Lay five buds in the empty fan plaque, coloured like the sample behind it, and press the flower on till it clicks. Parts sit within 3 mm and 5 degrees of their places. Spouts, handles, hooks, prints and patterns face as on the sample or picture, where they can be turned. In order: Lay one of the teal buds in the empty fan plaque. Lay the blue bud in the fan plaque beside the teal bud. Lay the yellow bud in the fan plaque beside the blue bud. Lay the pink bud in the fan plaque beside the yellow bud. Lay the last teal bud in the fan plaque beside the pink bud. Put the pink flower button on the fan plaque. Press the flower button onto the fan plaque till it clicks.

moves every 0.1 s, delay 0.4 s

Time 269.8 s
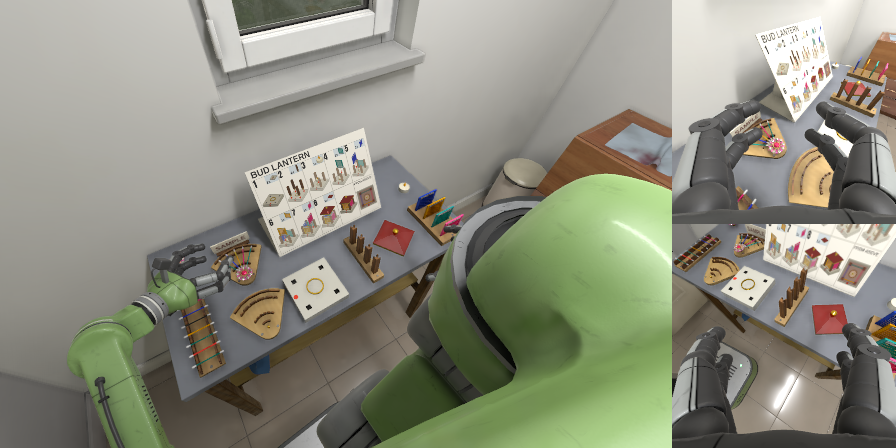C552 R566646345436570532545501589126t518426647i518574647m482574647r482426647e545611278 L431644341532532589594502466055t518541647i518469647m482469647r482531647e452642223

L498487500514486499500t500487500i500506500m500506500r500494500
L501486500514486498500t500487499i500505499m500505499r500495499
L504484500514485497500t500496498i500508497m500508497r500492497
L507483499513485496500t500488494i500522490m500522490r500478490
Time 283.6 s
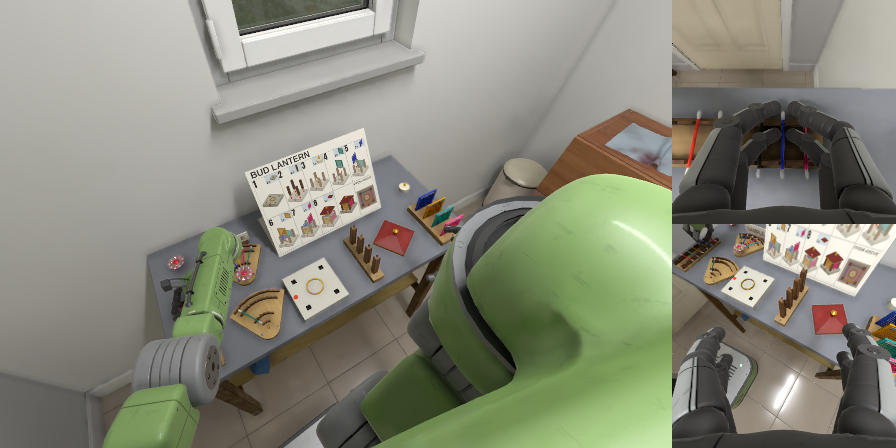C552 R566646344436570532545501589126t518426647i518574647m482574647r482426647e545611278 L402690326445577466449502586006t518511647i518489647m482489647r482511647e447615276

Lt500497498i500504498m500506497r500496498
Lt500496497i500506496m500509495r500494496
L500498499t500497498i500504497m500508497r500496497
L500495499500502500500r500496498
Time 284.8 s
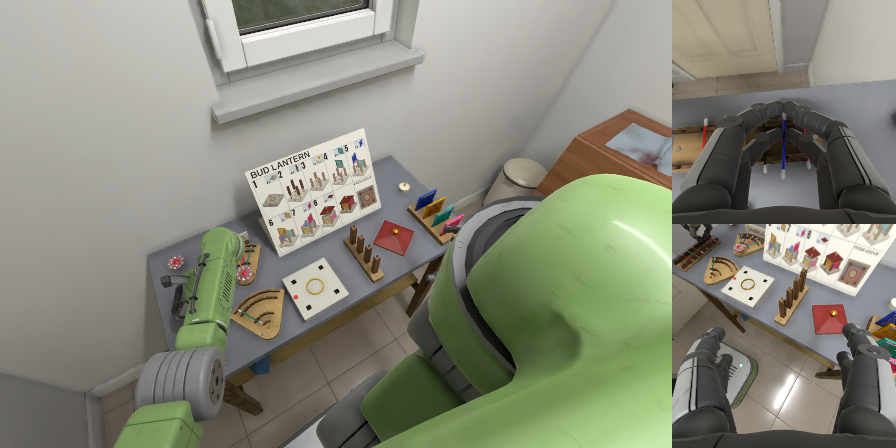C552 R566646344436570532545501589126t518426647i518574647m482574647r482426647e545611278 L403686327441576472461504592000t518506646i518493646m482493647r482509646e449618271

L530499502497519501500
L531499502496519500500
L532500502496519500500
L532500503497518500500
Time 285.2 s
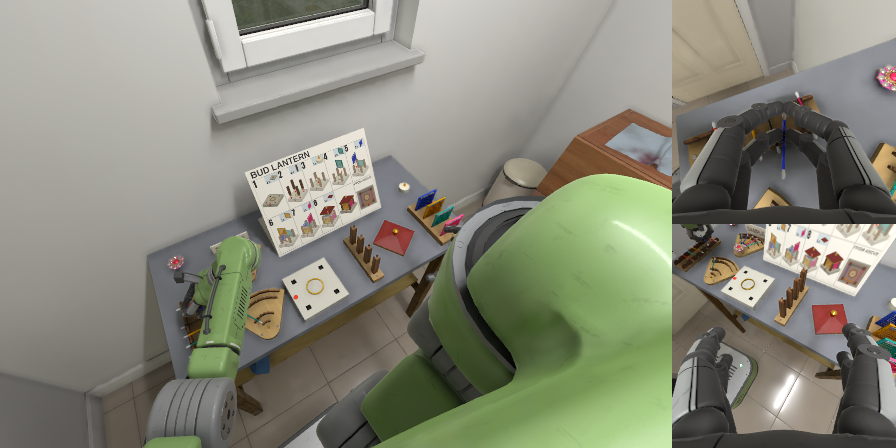C552 R566646344436570532545501589126t518426647i518574647m482574647r482426647e545611278 L411684329435574485487508599000t518506646i518493646m482493647r482509646e454623262

L531502502497518500500
L529502502497519500500
L526502501497519500500
L522502501497518500500
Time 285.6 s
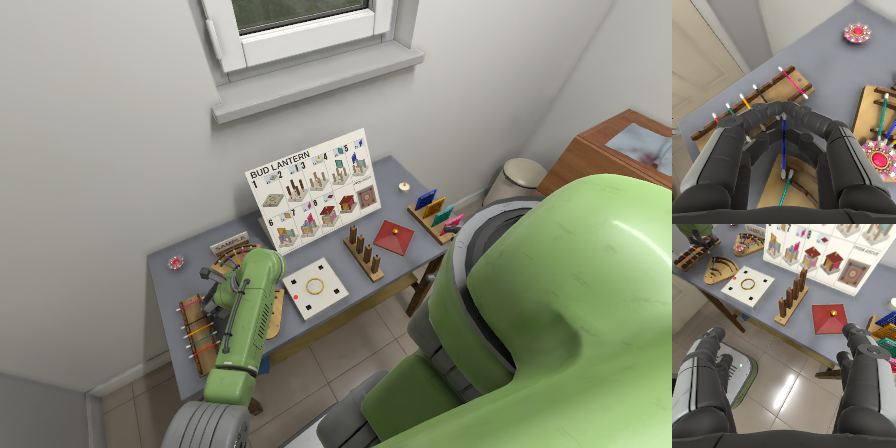C552 R566646344436570532545501589126t518426647i518574647m482574647r482426647e545611278 L426684331432574502518514597000t518506646i518493646m482493647r482509646e460627253

L518502501497518500500
L513502501498517500500
L510502500498515500500
L506505499499511500500
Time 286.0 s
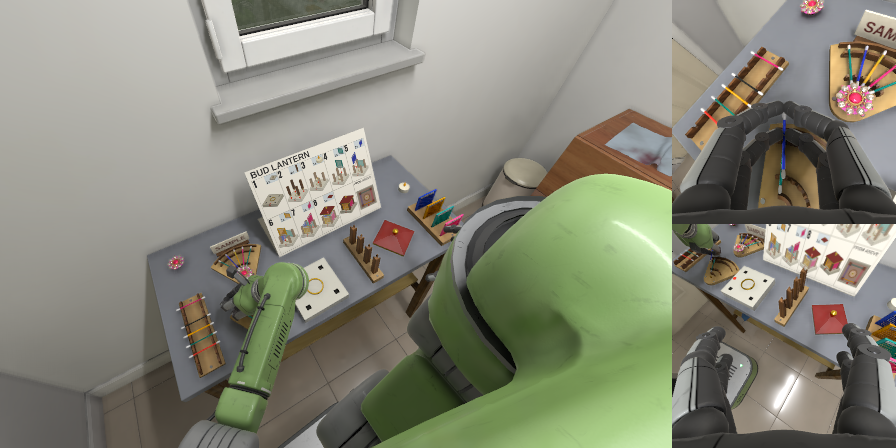C552 R566646345436570532545501589126t518426647i518574647m482574647r482426647e545611278 L438684333435574517544519588000t518506646i518493646m482493647r482509646e462629246

L502508499499507500500
L500509499
L500505500
L500503499
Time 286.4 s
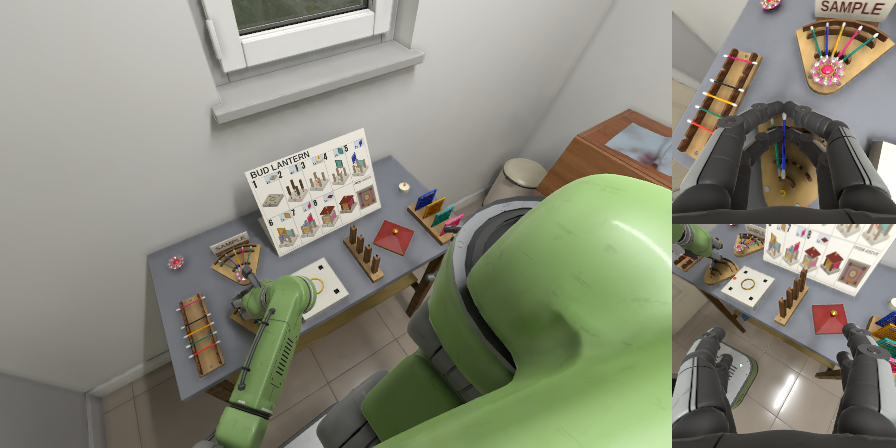C552 R566646345436570532545501589126t518426647i518574647m482574647r482426647e545611278 L443685334439574528562522575000t518506646i518493646m482493647r482509646e462630242

hold
hold
hold
L499499499m500505498
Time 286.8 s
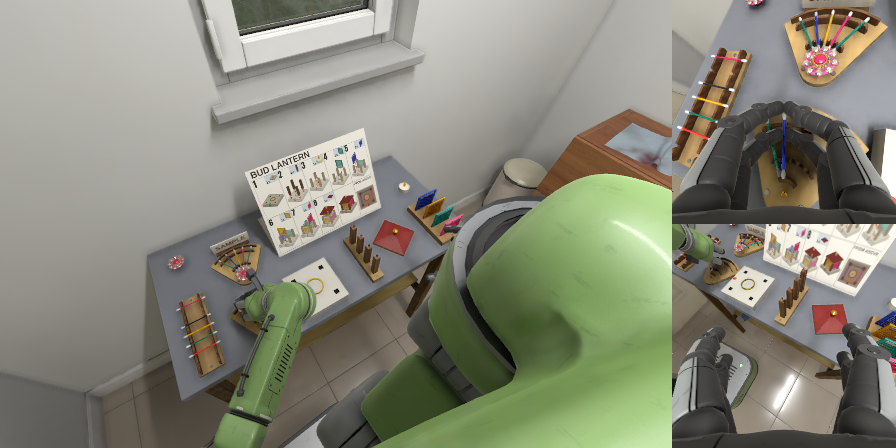C552 R566646345436570532545501589126t518426647i518574647m482574647r482426647e545611278 L444689334441575531566523571000t518506646i518493646m482493647r482509646e462631241

Lt500501500i500501500m500502499r500498499
Lt500504500i500497500m500498499r500501500
L500499499t500505500i500496501m500496500r500502500
Lr500502500
hold
L499498499501499500500i500499500
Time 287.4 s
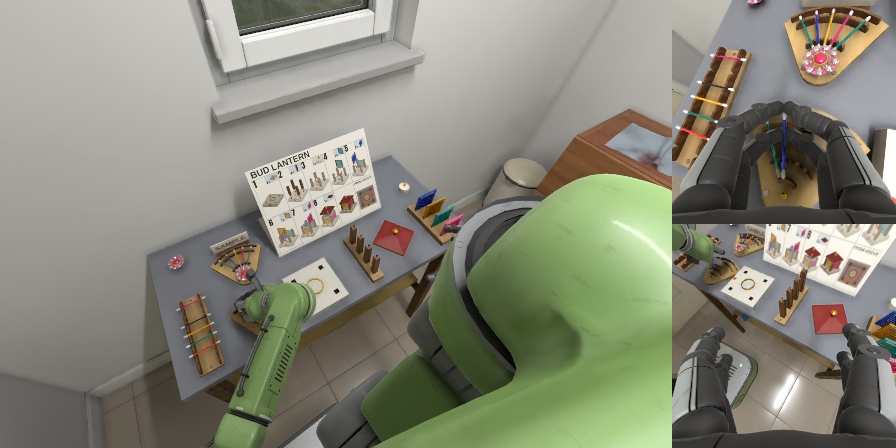C552 R566646345436570532545501589126t518426647i518574647m482574647r482426647e545611278 L444689334441575531566523571000t518506646i518493646m482492647r482509647e462631240

L499495498501497500500
L498493498501493500500
L495491497502489500500
L492491496503486499500
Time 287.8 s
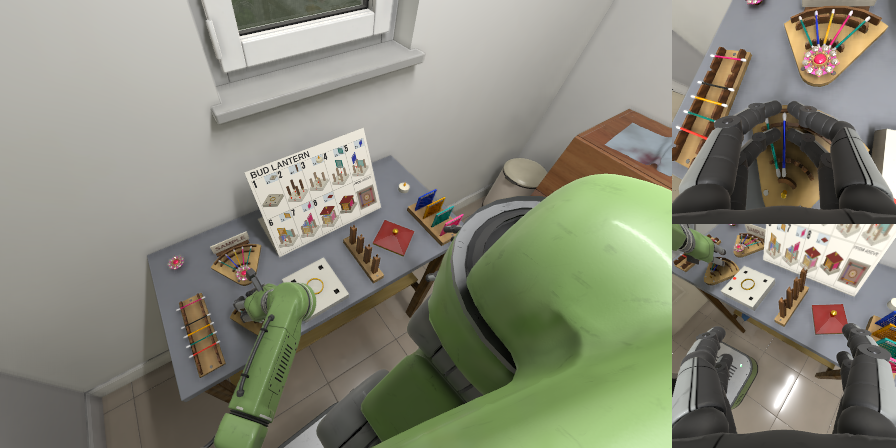C552 R566646345436570532545501589126t518426647i518574647m482574647r482426647e545611278 L444689334441575531566522571006t518511646i518489647m482489647r482511647e462631240

L488493494504483499500
L485495492504481499500
L482497489504481500500
L478497489504481500500
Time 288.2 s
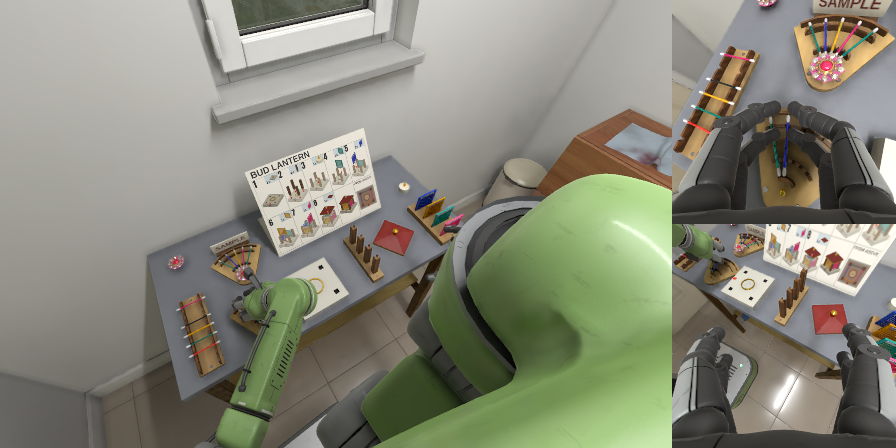C552 R566646345436570532545501589126t518426647i518574647m482574647r482426647e545611278 L442686333438574526557520579006t518511646i518489647m482489647r482511647e462630243

L476498487503481499500
L474498486504481499500
L473499486504481499500
L473499486504481500500
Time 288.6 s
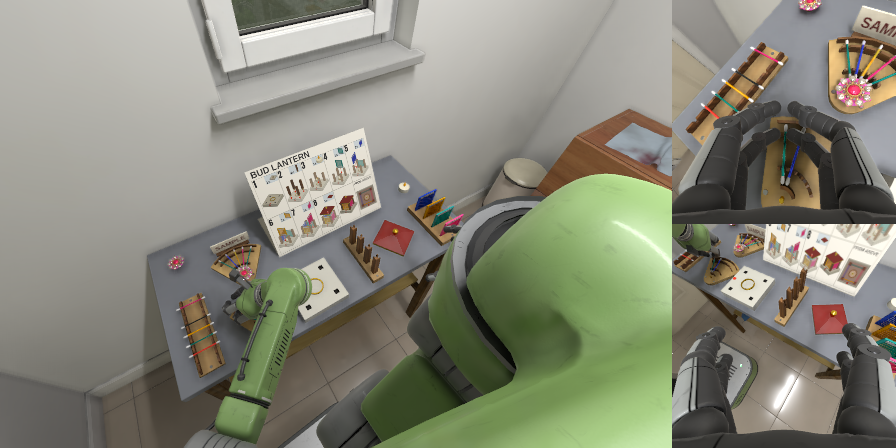C552 R566646345436570532545501589126t518426647i518574647m482574647r482426647e545611278 L437684330434574514537515592006t518511646i518489647m482489647r482511647e462629246

L474500486504481500500
L475501486503481499500
L477501488503481499500
L480501489504482500500
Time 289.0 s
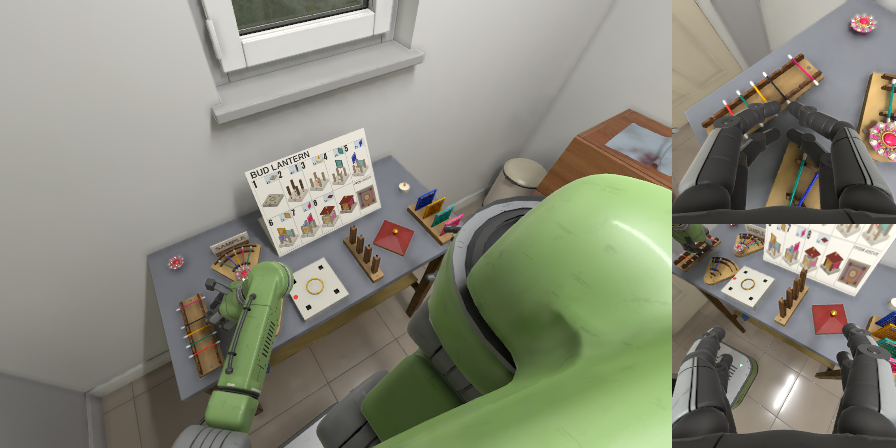C552 R566646345436570532545501589126t518426647i518574647m482574647r482426647e545611278 L426684324433574500510509599006t518511646i518489647m482489647r482511647e459628248

L483502490504482500500
L487503491504482499500
L491501494503484499500
L495503495502487499500
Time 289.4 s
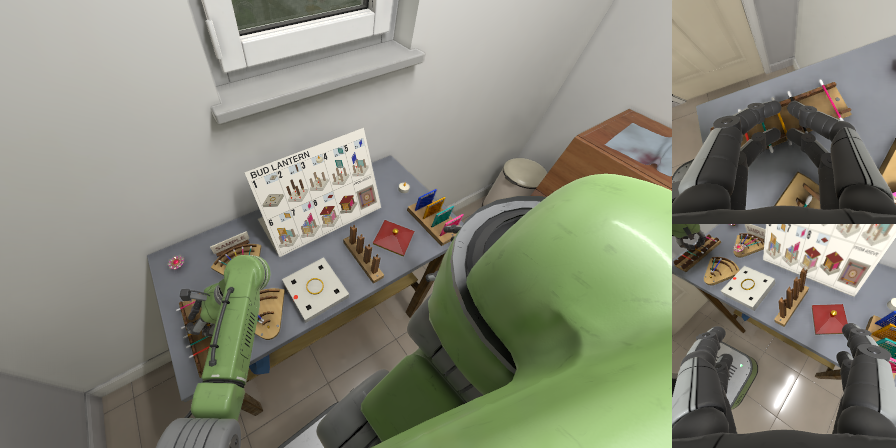C552 R566646345436570532545501589126t518426647i518574647m482574647r482426647e545611278 L415684318436576485481504598006t518511646i518489647m482489647r482511647e456627251

L497508497502491500500
L499510498501495500500
L500508499
L500505499
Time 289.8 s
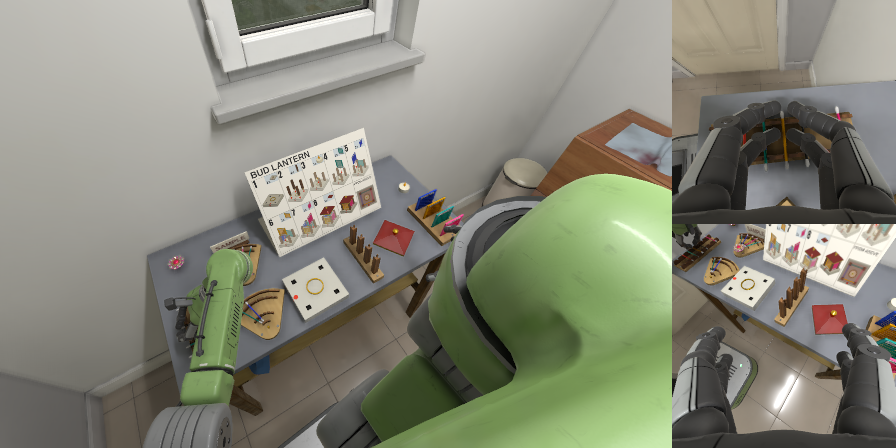C552 R566646344436570532545501589126t518426647i518574647m482574647r482426647e545611278 L409686314443577472455499589006t518511646i518489647m482489647r482511647e452626257

hold
L500501499
hold
hold
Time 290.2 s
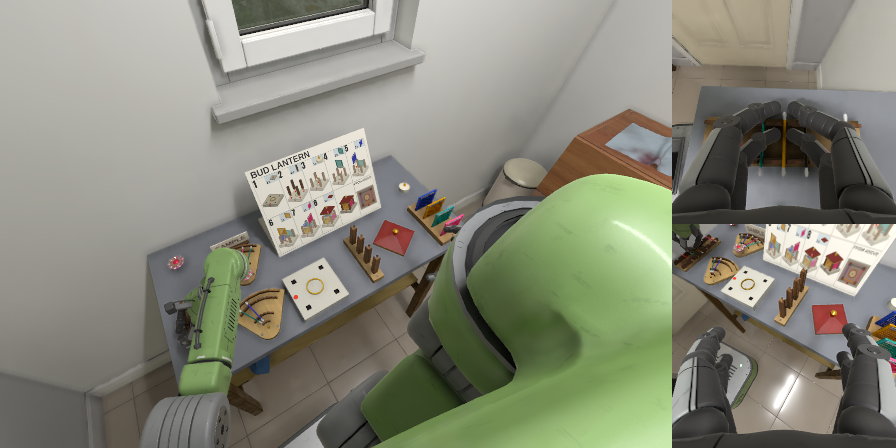C552 R566646344436570532545501589126t518426647i518574647m482574647r482426647e545611278 L409689314445578469449498586006t518511646i518489647m482489647r482511647e451626258

hold
hold
hold
hold
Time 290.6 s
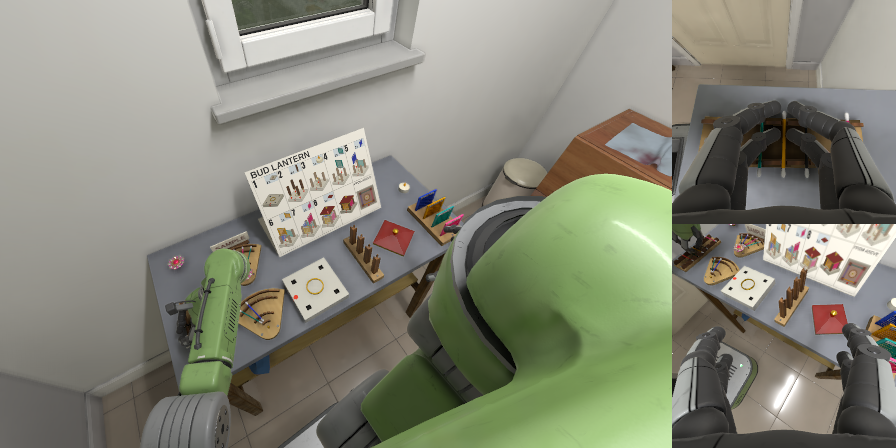C552 R566646344436570532545501589126t518426647i518574647m482574647r482426647e545611278 L409690314445578469449498586006t518511646i518489647m482489647r482511647e451626258

Lt500498500i500502500m500503500r500498500
Lt500495500i500505500m500505500r500495500
Lm500505500
Lt500495500i500505500m500505500r500495500
Lt500499499i500503498m500504498r500496498
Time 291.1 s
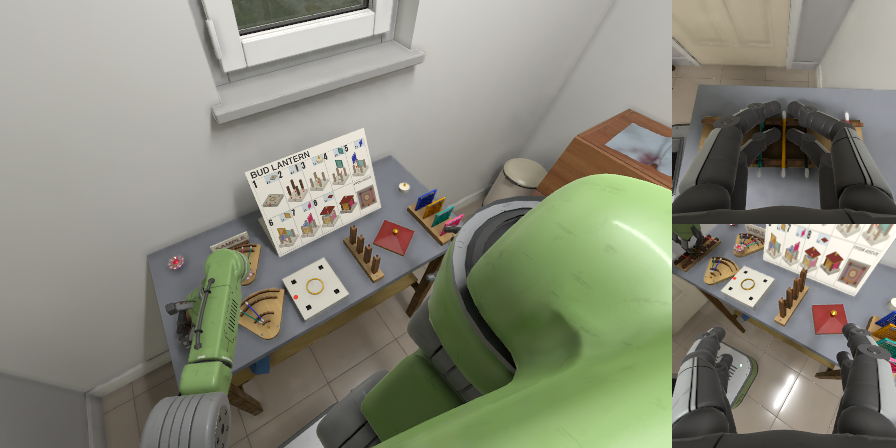C552 R566646344436570532545501589126t518426647i518574647m482574647r482426647e545611278 L409690314445578469449498586006t518511646i518489647m482489647r482511647e451626258

Lt500497498i500506497m500507496r500493496
L499498499t500498499i500504498m500506497r500495497
L500495499500502500500t500498499
L501492499500505500500m500505498r500495498
L502490500499509501500
L503489501498513501500
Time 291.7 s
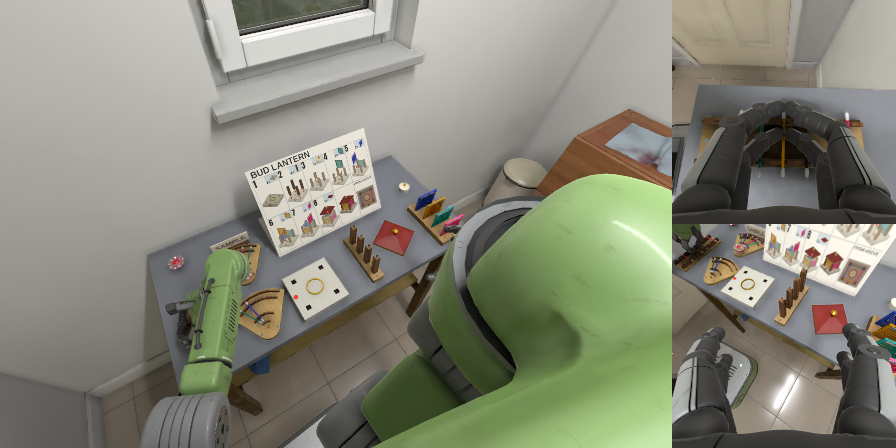C552 R566646344436570532545501589126t518426647i518574647m482574647r482426647e545611278 L409690314445578469449498586000t518506646i518494646m482492647r482508647e451626258

L506491503497516501500
L509495504497518501500
L512497505497519501500
L514497507497519501500
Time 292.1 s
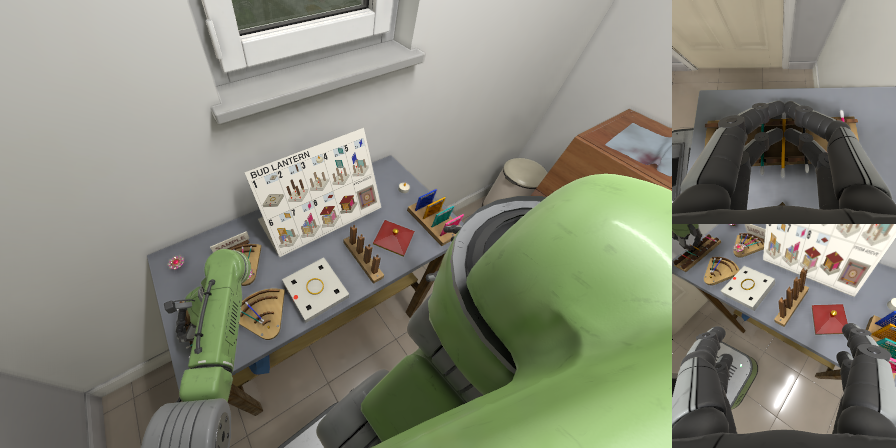C552 R566646344436570532545501589126t518426647i518574647m482574647r482426647e545611278 L409687314443577473456499590000t518507646i518493646m482492647r482508647e452626256

L517497509497518501500i500503498
L520498510497518501500
L522499510497519501500
L524498511497519500500
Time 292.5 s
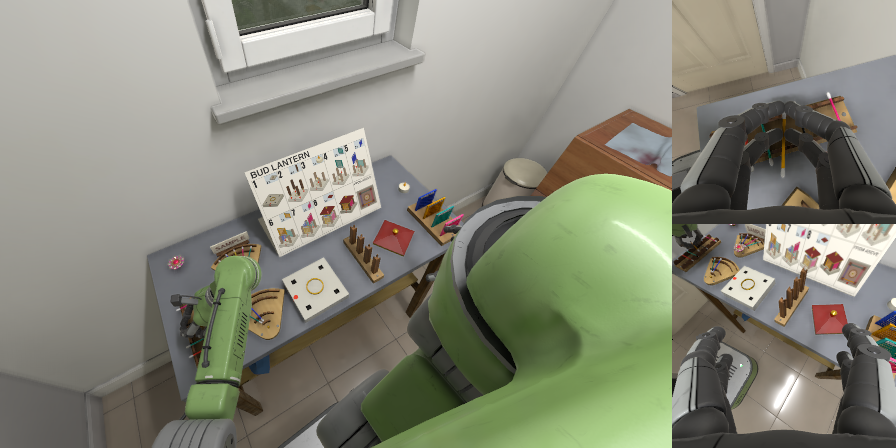C552 R566646345436570532545501589126t518426647i518574647m482574647r482426647e545611278 L413684317436576485480502598000t518507646i518493646m482492647r482508647e455628250

L525499511497519500500
L525499512497519501500
L525500512497519501500
L524501511497518500500
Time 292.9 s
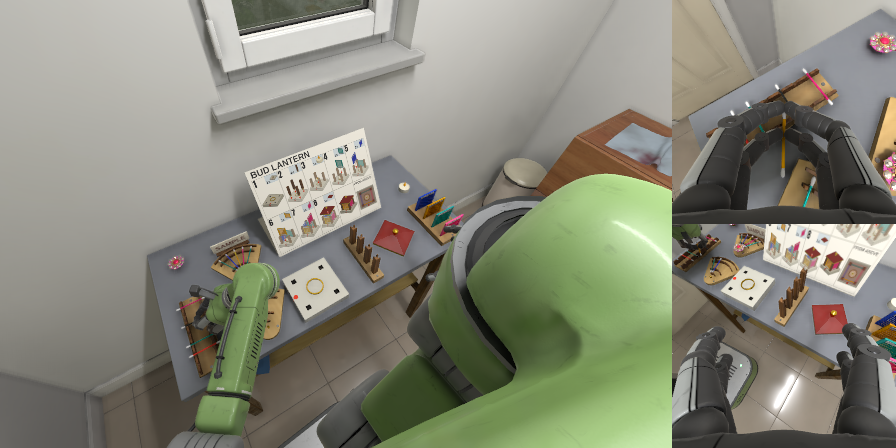C552 R566646345436570532545501589126t518426647i518574647m482574647r482426647e545611278 L423684323433574502511508599000t518506646i518493646m482492647r482508647e459629245

L523501510497518500500
L522501510498519501500
L520501509498519501500
L517502507497519500500
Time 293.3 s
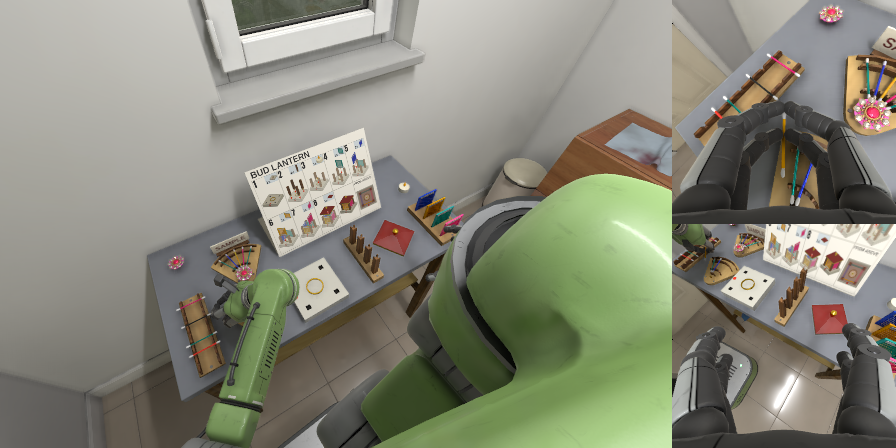C552 R566646345436570532545501589126t518426647i518574647m482574647r482426647e545611278 L432683329434574515535513593000t518506646i518493646m482492647r482508647e460630244

L514502506497519500500
L511501505497519501500
L508501503497517501500
L506502501498515500500
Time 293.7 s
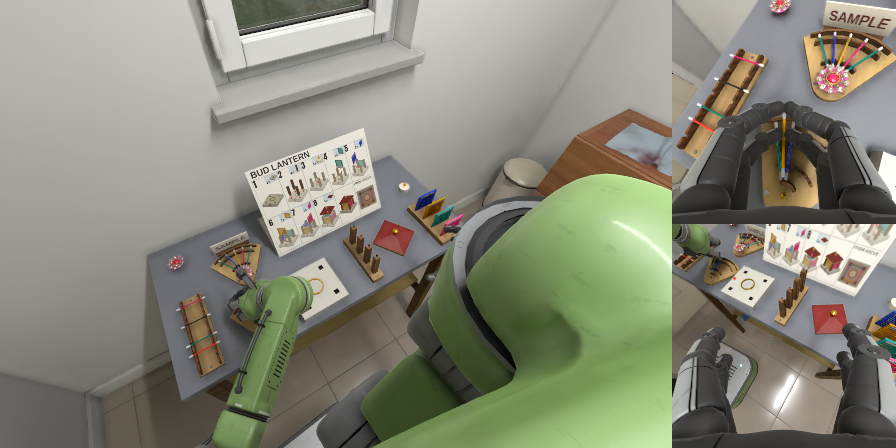C552 R566646345436570532545501589126t518426647i518574647m482574647r482426647e545611278 L443684334440574531561518577000t518506646i518493646m482492647r482508647e462631240

L503505500499511500500
L501508499499506500500
L500507500500503500500
L500505500
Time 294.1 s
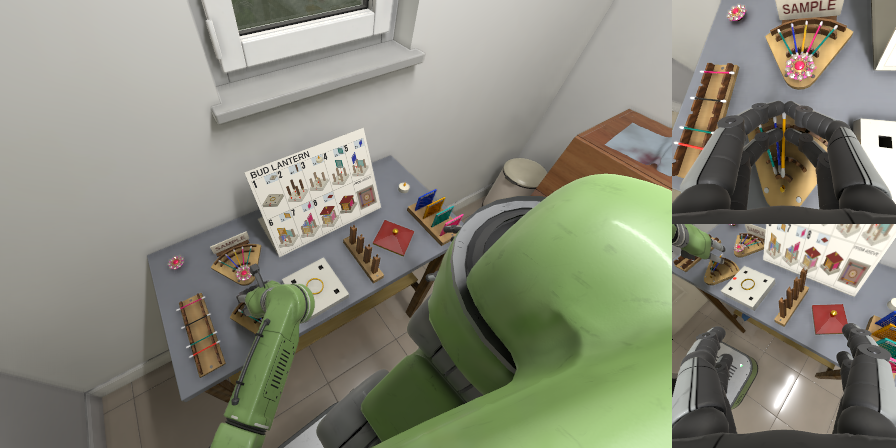C552 R566646345436570532545501589126t518426647i518574647m482574647r482426647e545611278 L448685337449575542579522557000t518506646i518493646m482492647r482508647e461632236

L500503499
hold
hold
hold
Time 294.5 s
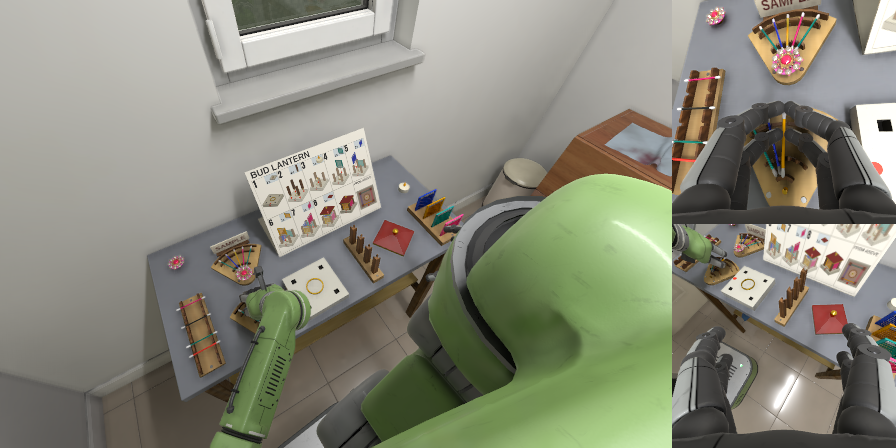C552 R566646345436570532545501589126t518426647i518574647m482574647r482426647e545611278 L449688337453576545584523550000t518506646i518493646m482492647r482508647e460633234

Lt500499499i500503499
Lt500501500i500500499m500502499r500498499
Lt500503501i500497501m500498500r500502500
Lt500504501i500496501m500497500r500503500
Lm500497500
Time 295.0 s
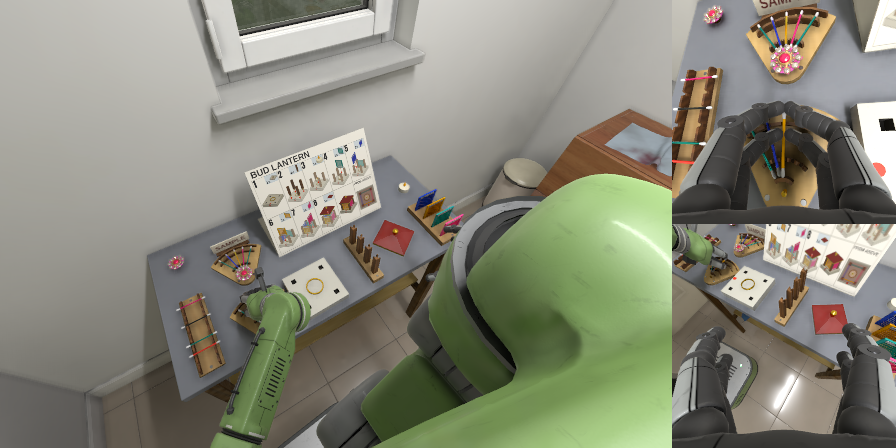C552 R566646345436570532545501589126t518426647i518574647m482574647r482426647e545611278 L449689337453575545584522550000t518507646i518493646m482492647r482508647e460633234

hold
L499498499500499500500m500499500
L499495499500497499500i500499500
L498492499501493499500
L495491499502489499500
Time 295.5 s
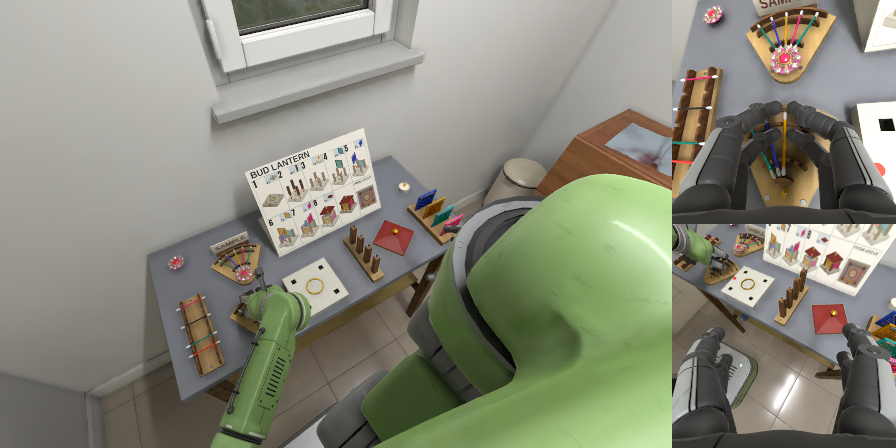C552 R566646345436570532545501589126t518426647i518574647m482574647r482426647e545611278 L449689337453576545584522550005t518511647i518490647m482489647r482511647e460633234

L492493499502485498500
L488495499502482498500
L485496498502481498500
L482496498503481498500
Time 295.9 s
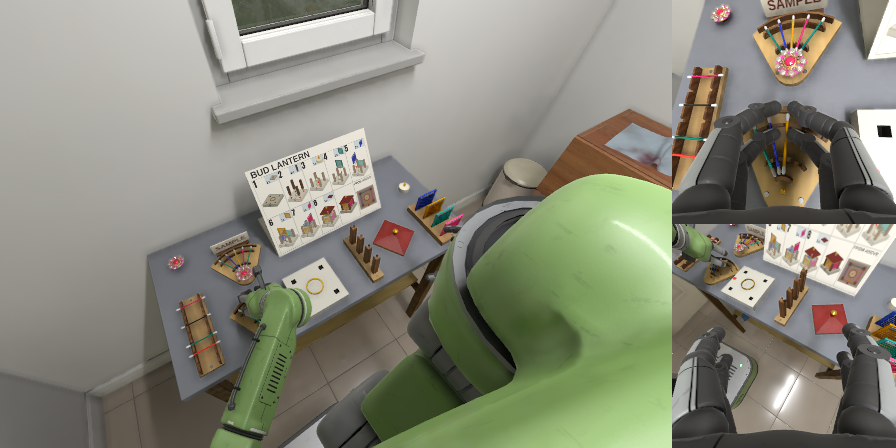C552 R566646345436570532545501589126t518426647i518574647m482574647r482426647e545611278 L448686337450576542579521558006t518511647i518489647m482489647r482511647e461632236

L478497498503481498500
L474498498502481498500
L472498498502481498500
L470497498503481498500
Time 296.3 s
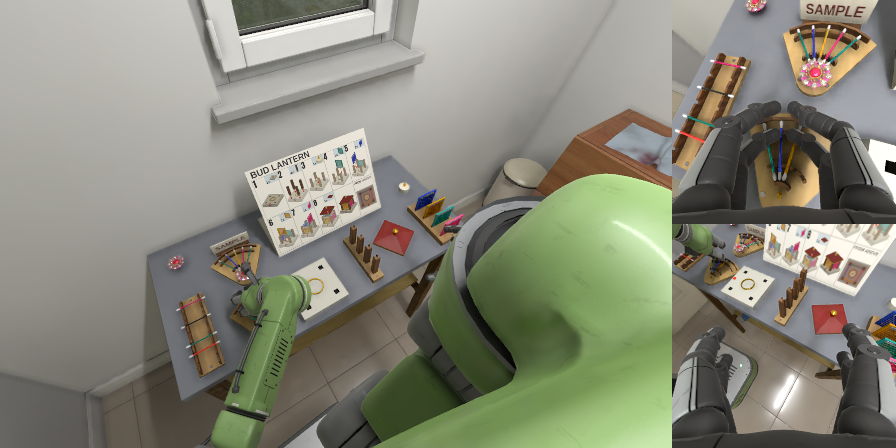C552 R566646345436570532545501589126t518426647i518574647m482574647r482426647e545611278 L442685337443576531563517575006t518511647i518489647m482489647r482511647e461631241

L468498497503481498500
L467499497502482498500
L467499498502482498500
L467500498503481498500
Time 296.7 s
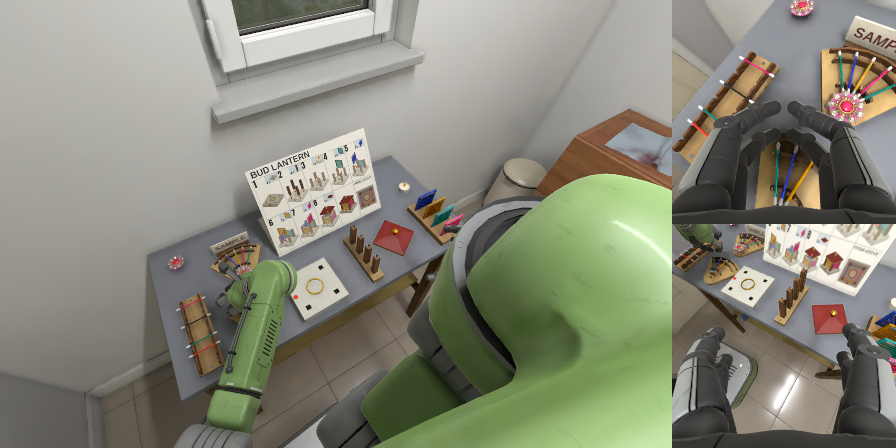C552 R566646345436570532545501589126t518426647i518574647m482574647r482426647e545611278 L429684336438577515537511592006t518511647i518489647m482489647r482511647e459628250

L469500497503481498500
L471500497503481498500
L474501498503481498500
L477501497502481498500
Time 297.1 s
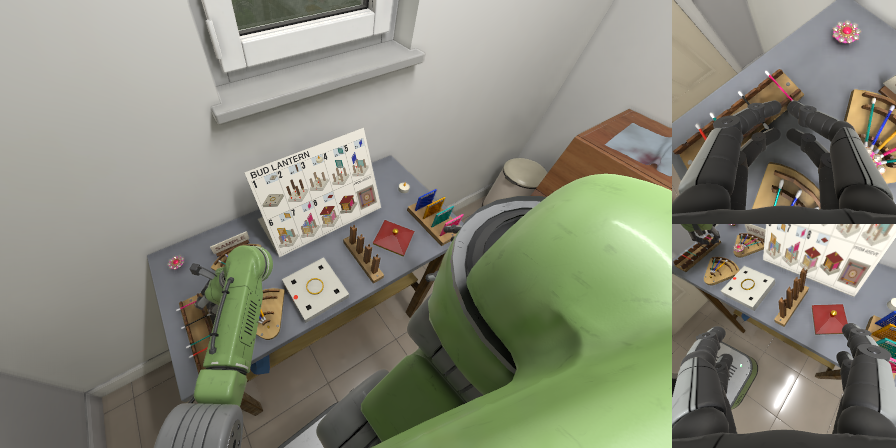C552 R566646344436570532545501589126t518426647i518574647m482574647r482426647e545611278 L417684335438579503514507599006t518511647i518489647m482489647r482511647e456626255

L480501497502482498500
L484501498503482498500
L488501497503482498500
L491501497502484499500
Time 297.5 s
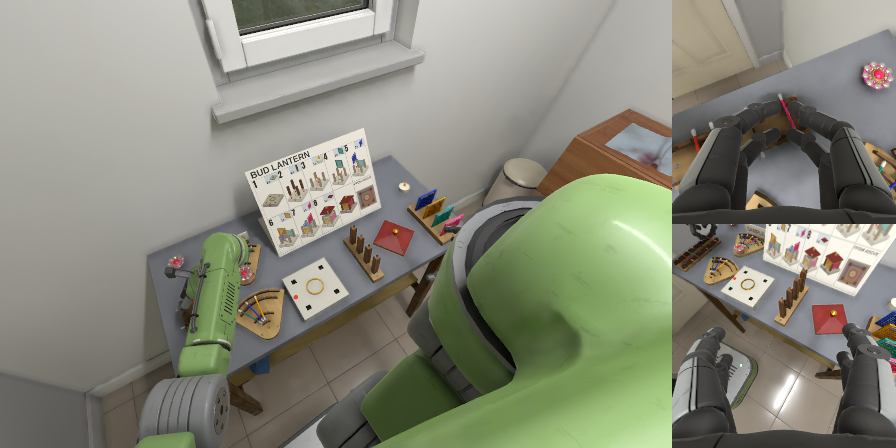C552 R566646344436570532545501589126t518426647i518574647m482574647r482426647e545611278 L404685333443581486481503598006t518511647i518489647m482489647r482511647e449621266

L495503498502487499500
L498507499502491499500
L499509498501495499500
L499509498
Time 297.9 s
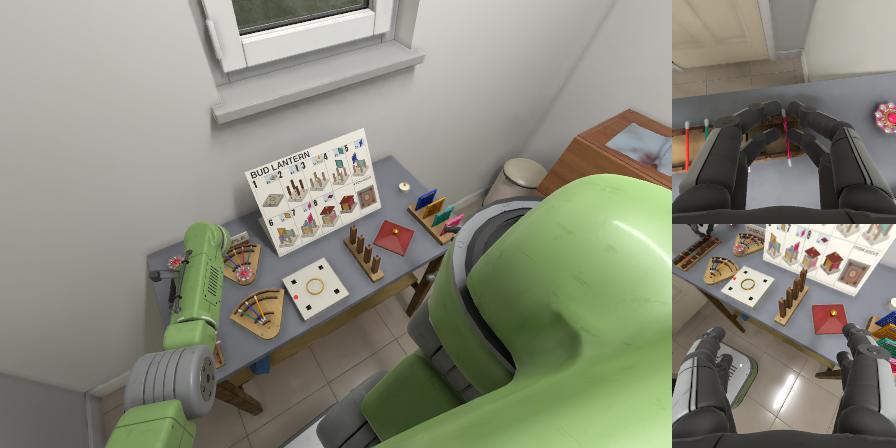C552 R566646344436570532545501589126t518426647i518574647m482574647r482426647e545611278 L398686332450583475457501590006t518511647i518489647m482489647r482511647e444615274

L500505499
L500502499
hold
hold
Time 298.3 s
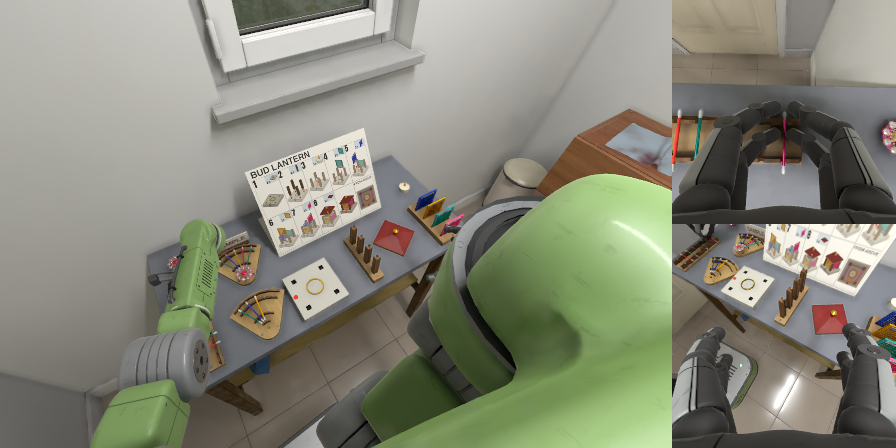C552 R566646344436570532545501589126t518426647i518574647m482574647r482426647e545611278 L398689332453584472449500586006t518511647i518489647m482489647r482511647e443613277

Lt500497500i500502500m500503500r500498500
Lt500494500i500505500m500505500r500495500
Lm500505500
Lt500496500i500505500m500505500r500495500
Lt500498498i500503498m500504498r500496498
